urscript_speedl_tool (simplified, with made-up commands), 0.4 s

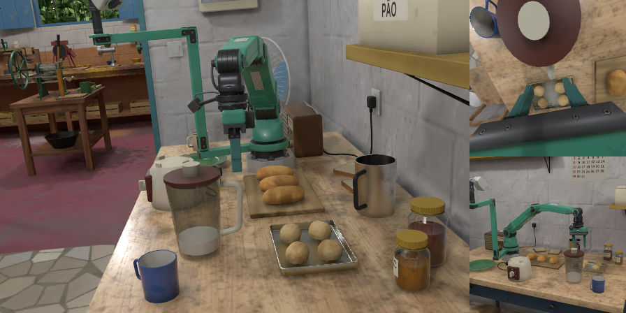R -20 294 1008, -2 100 -9, -3 9 100, 58. Camera 1271, -2 27 96, 100 8 0

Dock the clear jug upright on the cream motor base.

speedl(in_tool([0.017, 0.018, 0.148, -0.17, -0.03, 0.03]), a=5)
rq_move(162)
